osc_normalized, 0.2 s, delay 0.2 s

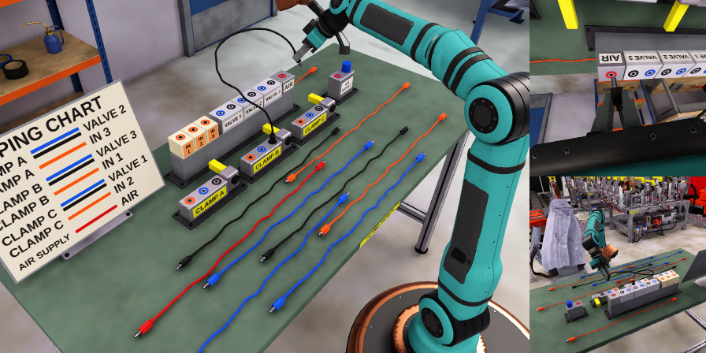R 786 -159 227, 57 22 -79, -36 93 0, 14. Base. Camera -70 816 908, 53 -51 -67, -70 -72 0

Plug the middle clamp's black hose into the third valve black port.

[-0.018, 0.111, 0.037, 0.021, -0.182, -0.146, 1.00, 0.000, 0.000, 0.000]
